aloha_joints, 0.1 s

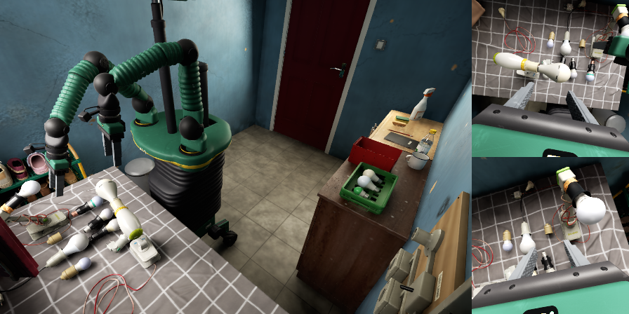R joints -12 33 11 97 -24 34 39, 577 -41 247, 33 -1 -94, -2 -100 0, 60. L joints 7 -8 12 116 2 62 -1, 402 162 414, 17 -1 -98, -9 -100 0, 74. Torso joints 641. Base. Camera 658 951 928, -63 -52 -57, -65 75 4
[0.131, -0.147, 0.214, 2.024, 0.034, 1.084, -0.024, 0.67, -0.207, 0.569, 0.192, 1.700, -0.411, 0.597, 0.678, 0.55, 0.641, 0.000, 0.000, 0.000]

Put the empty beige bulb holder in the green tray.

[0.131, -0.147, 0.214, 2.024, 0.035, 1.085, -0.025, 0.67, -0.236, 0.707, 0.147, 1.644, -0.447, 0.507, 0.709, 0.55, 0.641, 0.000, 0.000, 0.000]
